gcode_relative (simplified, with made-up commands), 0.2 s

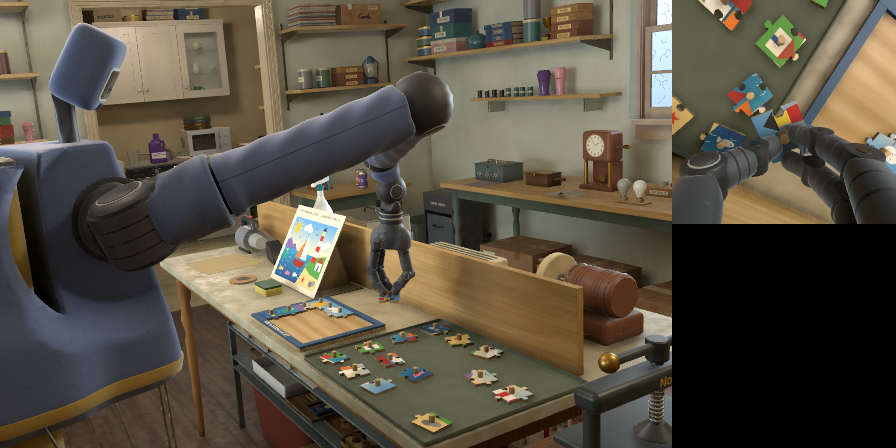R 792 -95 128, -1 8 -100, -30 95 8, 1, tips 0 -13 176, 15 13 178, -15 8 177. Base. Camera -372 -1386 656, 60 78 -20, 78 -62 -8

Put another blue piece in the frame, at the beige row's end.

G91 G1 X-5.9 Y53.2 Z-7.2 A-1.3 B0.0 C15.8 S0.0
